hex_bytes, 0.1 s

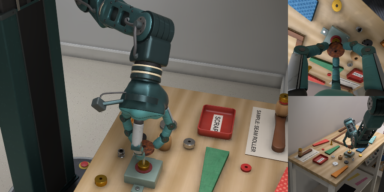R 2 619 732, 0 100 0, 26 0 97, 38, tips 0 -28 152, 24 14 152, -23 14 151. Base. Camera 707, 0 56 83, 100 0 0

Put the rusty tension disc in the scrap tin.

7F681479D800800800D79800800800800800800800800800800800800
